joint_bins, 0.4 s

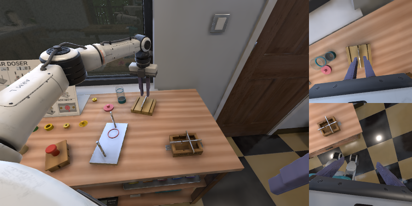R joints -17 135 40 130 -47 74 -123, 304 -214 232, 0 0 -100, 0 -100 0, 128. L joints 93 30 -96 47 96 -89 29, 620 307 96, -1 -1 -100, 21 -98 0, 23. Torso joints 320. Base. Head 24 41. Camera 147 35 497, 69 31 -66, 41 -91 0

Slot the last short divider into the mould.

128 128 128 128 128 128 128 255 122 129 129 125 125 135 123 45 128 128 128 128 128 128
